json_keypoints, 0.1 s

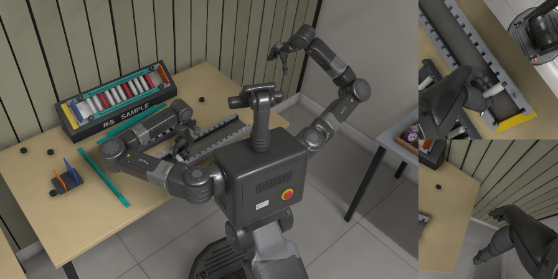R 473 -368 267, 0 0 -100, 100 0 0, 96, tips 15 -12 123, 21 106 124, 4 106 125, -13 107 122, -28 104 102. L 367 162 41, -13 60 -79, -17 77 61, 14, tips 15 -33 124, 24 -63 125, 6 -62 125, -10 -43 56, -22 -42 51. Base. Camera -657 584 1260, 61 -34 -71, -46 -89 3
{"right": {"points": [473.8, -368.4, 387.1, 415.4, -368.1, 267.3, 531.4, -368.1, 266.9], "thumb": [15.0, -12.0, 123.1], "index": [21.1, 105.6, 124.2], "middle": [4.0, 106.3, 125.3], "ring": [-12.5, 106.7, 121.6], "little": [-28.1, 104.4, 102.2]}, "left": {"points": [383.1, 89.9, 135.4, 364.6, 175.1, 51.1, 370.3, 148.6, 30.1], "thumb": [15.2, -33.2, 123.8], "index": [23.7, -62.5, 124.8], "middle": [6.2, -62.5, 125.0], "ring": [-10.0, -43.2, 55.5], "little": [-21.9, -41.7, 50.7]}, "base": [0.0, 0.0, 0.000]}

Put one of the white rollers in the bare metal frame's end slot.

{"right": {"points": [474.1, -368.2, 387.0, 415.7, -368.0, 267.2, 531.7, -368.0, 266.8], "thumb": [14.9, -12.0, 123.1]}, "left": {"points": [383.2, 90.0, 129.6, 366.1, 169.6, 40.9, 369.4, 154.2, 28.6], "thumb": [15.7, -40.7, 121.8], "index": [23.2, -59.0, 123.8], "middle": [6.2, -58.5, 123.5], "ring": [-10.3, -42.6, 55.6], "little": [-21.5, -41.7, 50.6]}, "base": [-0.1, 0.1, 0.000]}
